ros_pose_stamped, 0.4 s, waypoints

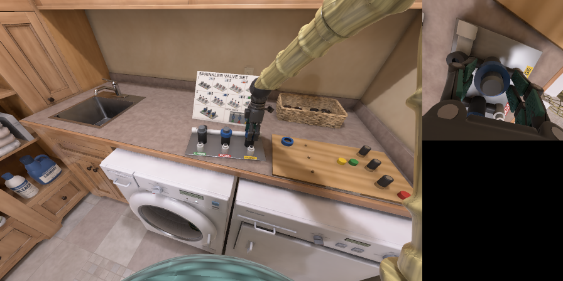R 763 -134 88, -1 0 -100, -100 -4 1, 66. Base. Camera 135 8 558, 76 7 -65, 10 -100 0
pose: {position: {x: 0.7628, y: -0.1337, z: 0.0879}, orientation: {x: 0.720, y: -0.694, z: -0.004, w: 0.003}}
gripper: {position: 0.0660}
base: {forward: 0.0000, left: 0.0000, turn_left: 0.000}

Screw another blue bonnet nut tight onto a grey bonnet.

pose: {position: {x: 0.7637, y: -0.1343, z: 0.0882}, orientation: {x: 0.930, y: -0.368, z: -0.003, w: 0.001}}
base: {forward: 0.0000, left: 0.0001, turn_left: 0.000}
